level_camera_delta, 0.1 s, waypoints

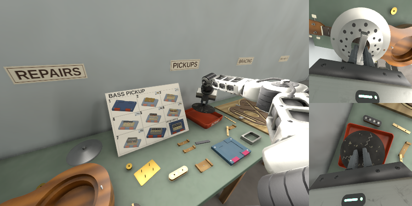R 344 323 638, 22 89 40, 87 0 -49, 15. L -447 270 22, 0 100 0, 90 0 43, 17. Base. Camera 441, 0 45 89, 100 0 0

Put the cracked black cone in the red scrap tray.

R501522506501501500495 L500499500500500499483 B501500500
